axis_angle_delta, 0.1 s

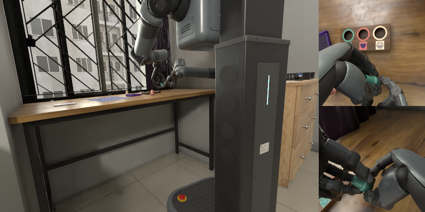R 584 -35 817, 50 55 -67, 62 -76 -17, 7, tips 15 31 123, 25 65 124, 6 44 65, -13 41 58. L 600 -26 827, -38 -44 -81, -54 -61 58, 16, tips 17 -29 123, 25 -60 125, 6 -63 124, -14 -43 57. Base. Camera -447 493 854, 90 -41 -16, -43 -90 -5

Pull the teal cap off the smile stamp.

right position: 0.0 0.0 0.0; rotation: -0.80 -0.17 0.57 0.1; gripper: 0.0; thumb: 0.6 2.8 -1.1; index: -0.2 -2.8 -1.2; middle: 0.0 0.0 -0.1; ring: 0.0 0.0 -0.1
left position: 0.2 0.2 0.5; rotation: 0.68 0.59 -0.43 0.1; gripper: 0.1; thumb: 0.5 -3.8 -1.9; index: -0.2 2.1 -0.9; middle: 0.0 2.0 -1.0; ring: 0.0 0.0 0.0
base: 0.0 0.0 0.0
